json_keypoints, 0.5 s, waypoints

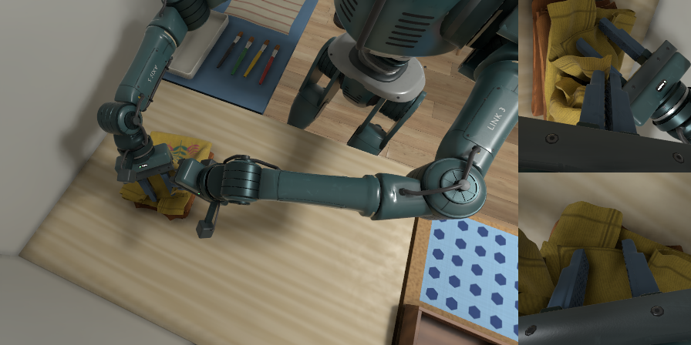R 642 -156 68, 21 41 -89, 89 -46 0, 35. L 603 -105 149, 30 -66 -69, 29 -63 73, 3. Base. Camera 631 146 684, -29 -25 -93, -68 74 1
{"right": {"points": [616.6, -205.1, 173.9, 618.0, -142.9, 67.7, 666.8, -168.4, 67.6]}, "left": {"points": [566.8, -25.7, 231.2, 605.9, -112.5, 157.2, 599.2, -97.8, 140.1]}, "base": [0.0, 0.0, 0.000]}

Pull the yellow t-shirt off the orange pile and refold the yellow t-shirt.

{"right": {"points": [616.8, -205.2, 169.7, 618.1, -143.0, 63.5, 666.9, -168.5, 63.4]}, "left": {"points": [566.8, -25.8, 231.3, 605.4, -111.4, 155.9, 599.7, -98.9, 141.4]}, "base": [-0.1, -0.1, 0.000]}
